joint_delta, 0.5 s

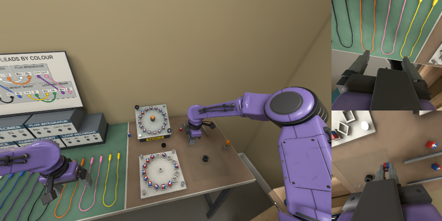R joints 123 25 25 86 -31 -59 -41, 564 -255 62, 1 0 -100, 99 -10 1, 15. L joints 157 39 9 126 -42 -57 54, 410 280 122, 0 0 -100, 0 -100 0, 94. Torso joints 783. Base. Camera 135 -18 652, 77 -16 -62, -20 -98 0

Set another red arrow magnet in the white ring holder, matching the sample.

R614428499751436620640485 L499500500500498502500500 B500500500
